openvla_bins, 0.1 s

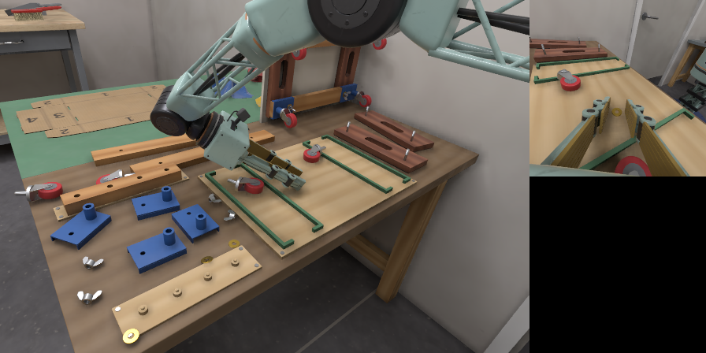R 75 0 863, 82 44 36, 8 55 -83, 36. Base. Camera 1297, 7 -84 -54

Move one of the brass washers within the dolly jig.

128 120 123 128 128 128 53 128 128 128
